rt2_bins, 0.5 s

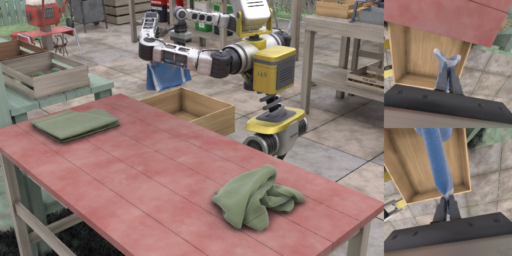R 496 -24 983, 1 0 -100, 100 -10 1, 8. L 514 152 984, 3 0 -100, 99 -10 3, 8. Base. Camera -1132 1641 1609, 63 -67 -40, -74 -68 -3

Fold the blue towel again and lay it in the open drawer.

0 128 132 88 125 91 128 244 129 133 88 124 93 129 244 128 128 128
